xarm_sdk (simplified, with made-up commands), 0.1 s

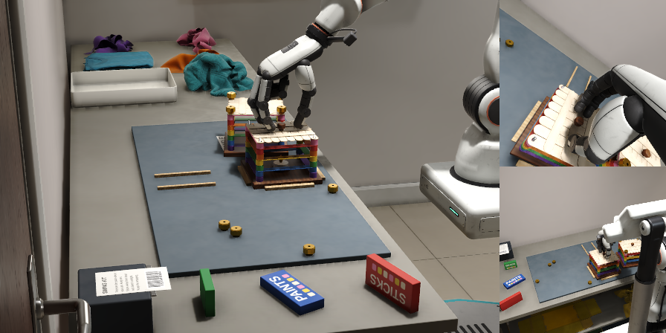R 556 -27 139, 2 1 -100, 100 -3 2, 43, tips 21 31 175, 33 95 178, 10 96 178, -14 57 90, -30 55 80. Base. Camera 981 1706 711, -18 -92 -36, -98 20 0
arm.set_servo_cartesian([556.3, -26.9, 139.1, 178.9, -0.7, 88.5])
arm.set_gripper_position(271)
arm.move_thumb(20.7, 30.8, 175.5)
arm.move_index(33.5, 95.2, 178.3)
arm.move_middle(9.5, 95.7, 177.8)
arm.move_ring(-13.8, 56.9, 89.9)
arm.move_little(-30.2, 55.0, 79.8)
base.move(0.0, 0.0, 0.0)

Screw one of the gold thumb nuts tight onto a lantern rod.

arm.set_servo_cartesian([555.9, -27.0, 140.6, 178.8, -0.7, 88.5])
arm.set_gripper_position(253)
arm.move_thumb(21.7, 35.8, 176.5)
arm.move_index(33.4, 95.0, 178.2)
arm.move_middle(9.5, 95.5, 177.8)
arm.move_ring(-13.8, 56.9, 92.9)
arm.move_little(-29.3, 54.8, 82.6)
base.move(0.0, -0.1, 0.0)
